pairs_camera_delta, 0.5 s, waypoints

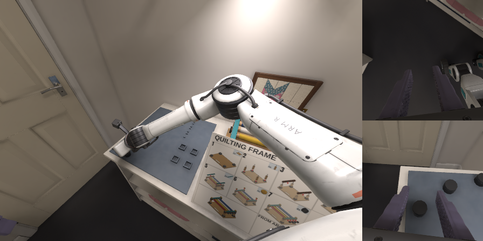R -286 125 595, -59 28 76, 56 -54 63, 50. L -417 245 268, 0 76 65, 97 -15 17, 37. Base. Head -17 40. Camera 562, 0 -76 -64

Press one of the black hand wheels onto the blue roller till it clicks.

R: position x=+2 y=+20 z=+17 rotation rx=-0.1 ry=+0.1 rz=+0.2 | L: position x=+0 y=+0 z=+0 | base forward=+0 left=+0 turn_left=+0.0
